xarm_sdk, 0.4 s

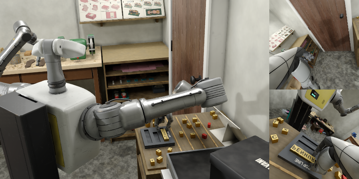R 532 -138 49, 0 1 -100, -69 72 0, 11, tips 15 31 134, 18 68 135, 7 48 68, -11 46 60. L 381 557 338, 0 0 -100, -100 0 0, 104, tips 9 10 133, 25 -112 135, 6 -113 135, -11 -113 131. Camera -527 -882 823, 70 60 -39, 64 -77 -5
right.set_servo_cartesian([531.9, -138.4, 49.2, 179.8, 0.4, -136.0])
right.set_gripper_position(91)
right.move_thumb(15.4, 31.0, 133.7)
right.move_index(17.6, 68.4, 135.5)
right.move_middle(7.5, 48.4, 67.9)
right.move_ring(-11.0, 46.3, 60.0)
left.set_servo_cartesian([380.7, 557.5, 337.6, 179.9, -0.1, -90.0])
left.set_gripper_position(850)
left.move_thumb(8.8, 9.9, 133.1)
left.move_index(24.9, -112.5, 134.8)
left.move_middle(6.5, -112.6, 135.3)
left.move_ring(-11.4, -113.3, 131.3)

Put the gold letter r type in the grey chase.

right.set_servo_cartesian([532.0, -138.1, 51.6, 179.9, 0.4, -136.0])
right.set_gripper_position(132)
right.move_thumb(14.5, 28.5, 133.8)
right.move_index(18.7, 73.6, 135.4)
right.move_ring(-10.9, 45.5, 60.6)
left.set_servo_cartesian([380.7, 557.5, 337.7, 179.9, -0.1, -90.0])
